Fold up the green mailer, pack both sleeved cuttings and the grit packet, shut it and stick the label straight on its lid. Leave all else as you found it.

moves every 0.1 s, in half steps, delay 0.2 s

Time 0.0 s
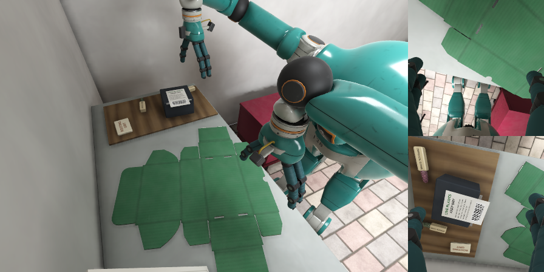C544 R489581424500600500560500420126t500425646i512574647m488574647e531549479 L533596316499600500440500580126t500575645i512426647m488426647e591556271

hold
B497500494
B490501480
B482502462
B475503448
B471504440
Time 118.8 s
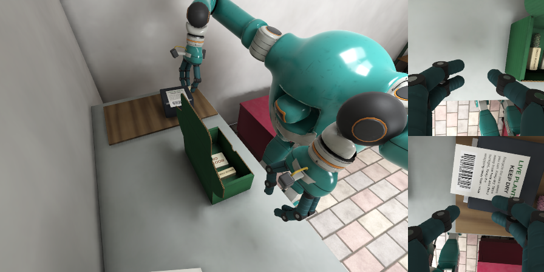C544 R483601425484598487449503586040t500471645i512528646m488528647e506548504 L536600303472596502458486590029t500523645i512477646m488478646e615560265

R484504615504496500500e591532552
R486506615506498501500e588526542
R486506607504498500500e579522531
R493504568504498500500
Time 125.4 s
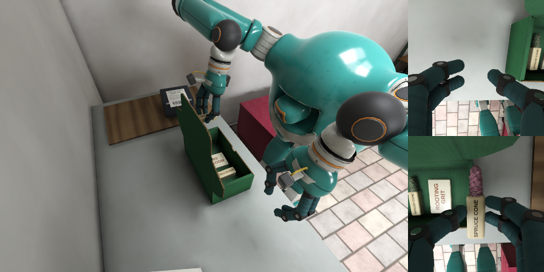C544 R499600373477597490459500591020t500481645i512519646m488518647e482538447 L536600303472596501458486590029t500523645i512477646m488478646e615560265

R520564448
R509580477
R503578494e492532483
R502566500e493530487
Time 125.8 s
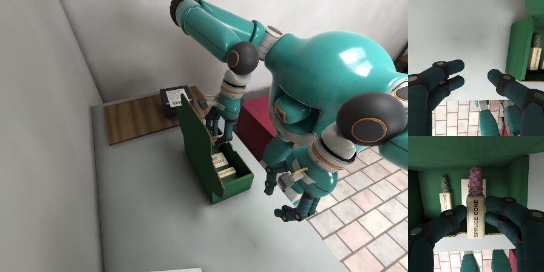C544 R506608355476597490460499592020t500481645i512519646m488518647e483541426 L536600303472596502458486590029t500523645i512477646m488478646e615560265

R500552502e493528493
R500538502t500504499i500497499m500496499e494520495
R500520500t500501500i500499500m500499500
Rt500499500i500501500m500501500
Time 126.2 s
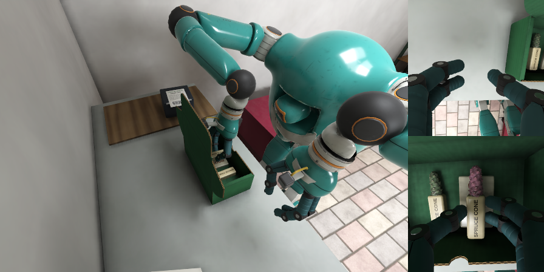C544 R507623355477597490460500591020t500481645i512519646m488518647e481548422 L536600303472596502458486590029t500523645i512477646m488478646e615560265

Rt500498500i500502500m500502500
Rt500497500i500504500m500504500
Rt500496500i500504500m500504500
Ri500502500m500505500
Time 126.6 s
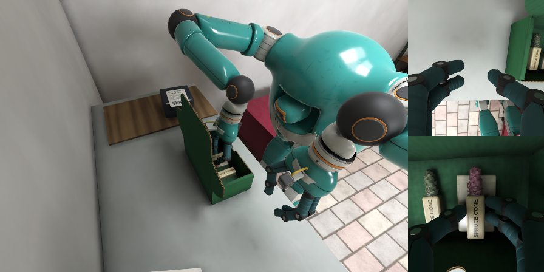C544 R507626355476597490460500591022t500480646i512520646m488519647e481550422 L536600303472596502458486590029t500523645i512477646m488478646e615560265

Ri500501500
R500498500
R500486500
R500470500i500501500
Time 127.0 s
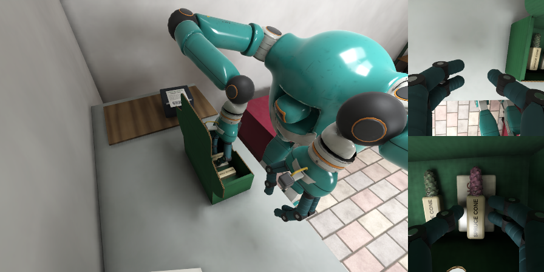C544 R507625355477597490460500591030t500476646i512523646m488523647e481550422 L536600303472596502458486590029t500523645i512477646m488478646e615560265

R500446500
R500426500
R500416500m500499500
R500420500
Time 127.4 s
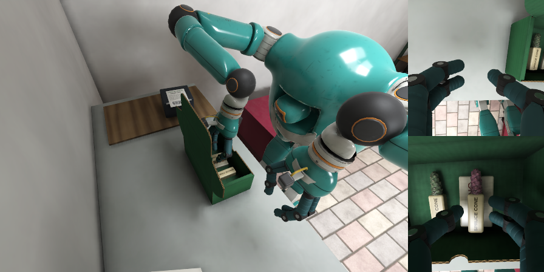C544 R507619355476597490460500591032t500475646i512524646m488525647e482546423 L536600303472596502458486590029t500523645i512477646m488478646e615560265

R500450500
hold
hold
hold
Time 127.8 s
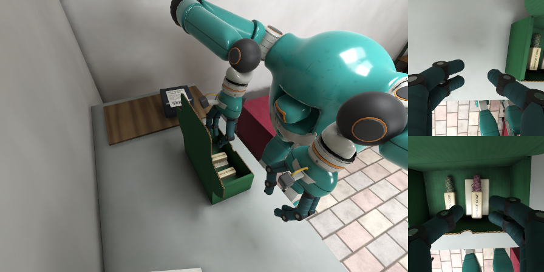C544 R507604355477597490460500591031t500475646i512524646m488524647e484539426 L536600303472596502458486590029t500523645i512477646m488478646e615560265

R500500500 B496502497
B486508490
B473517480
B462524471
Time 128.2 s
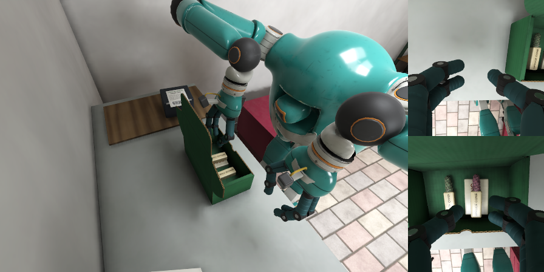C544 R507604355477597490460500592031t500475646i512524646m488524647e484539427 L536600304473596502458486590029t500523645i512477646m488478646e615560265

B455528466
B455528466
B461524470
B472517478
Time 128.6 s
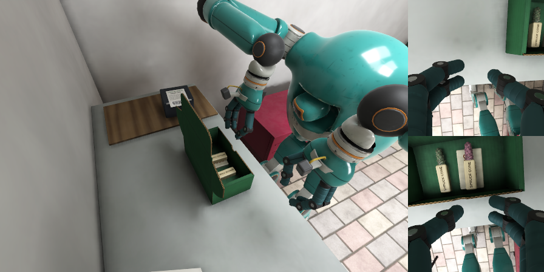C544 R523603364476597492468500595031t500475646i512524646m488524647e504539435 L548600310473596504466486593029t500523645i512477646m488478646e621560264

B486509489
hold
hold
hold
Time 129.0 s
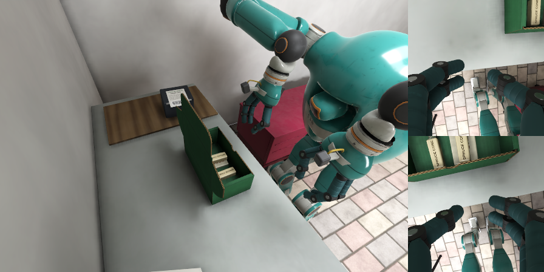C544 R534603368475597493474500596031t500475646i512524646m488524647e521539442 L556599313472596506472486595029t500523645i512477646m488478646e627560263

hold
hold
hold
hold
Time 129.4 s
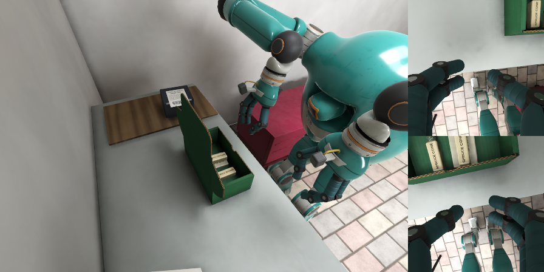C544 R532604368475597493473500596031t500475646i512524646m488524647e520539442 L554600313473596506471486595029t500523645i512477646m488478646e626560263

R464498509496494498500t500501500m500498500 L473476517490520500500t500496500i500504500m500504500
R429496517492488496500t500505498i500497499m500495498 L447450534478540501500
R411498524490488496500t500502500i500497500m500498500 L434440545474550501500
R411498524490488496500t500505499i500496500m500496499 L434442543474550501500t500496500i500504500m500504500
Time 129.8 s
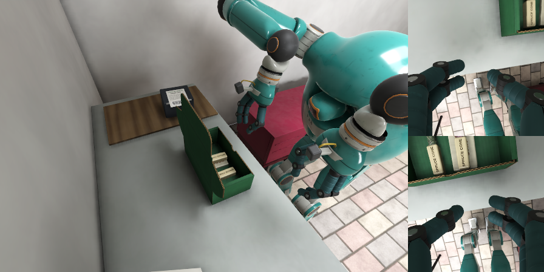C544 R530603368476597492472501596031t500475646i512524646m488523647e520540444 L552598313473596505477489597028t500523645i512478646m488478646e623560264

R415496519490486496500t500500501i500499501m500500501 L437442539474548503500i500504500m500504500
R419500517492486496500t500504499i500498499m500497499 L438440541474548503500t500496500i500504500e426454553
R433522517492490496500t500498500i500500501m500501500 L436442541474548503500t500496500i500504500m500504500e440444556
R452540512494492498500t500498500i500500501e497526522 L434442541474550503500i500504500m500504500e450438558
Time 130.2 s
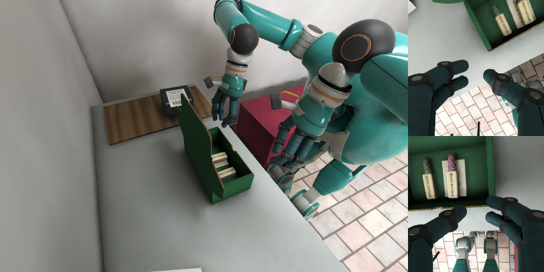C544 R509603373481597482461510592024t500479645i512521647m488520646e518546458 L537583324472596495517510598017t500518645i512483646m488483646e601556273

R476536507i500501501 L431450539474550501500t500496500i500504500e452446562
R492506500 L429448535474548503500t500496500i500504500m500504500e456454562
L425462533474548503500i500504500m500504500
L419464531474550503500t500496500i500504500
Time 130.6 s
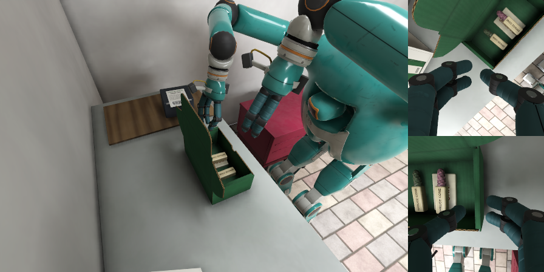C544 R501608375484596478457513589026t500478645i512521647m488520646e518550463 L522571332468594487551528581009t500513645i512488646m488487646e590543286

R500500500 L415466531474550503500t500496500i500504500m500504500
L415470527474548503500i500504500m500504500
L416486513480538503500t500496500i500504500m500504500
L424502499486524503500t500499500i500501500m500502500
